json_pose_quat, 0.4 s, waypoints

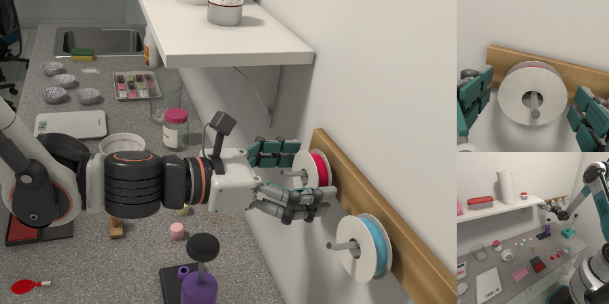R 845 -130 383, 100 0 -9, 0 -100 0, 102. Camera 568 -532 738, 29 77 -57, 95 -29 9
{"arm": {"position": [0.845, -0.130, 0.383], "rotation": [0.000, -0.738, 0.001, -0.675], "gripper": 0.102}}

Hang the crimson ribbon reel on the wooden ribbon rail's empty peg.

{"arm": {"position": [0.799, -0.130, 0.385]}}
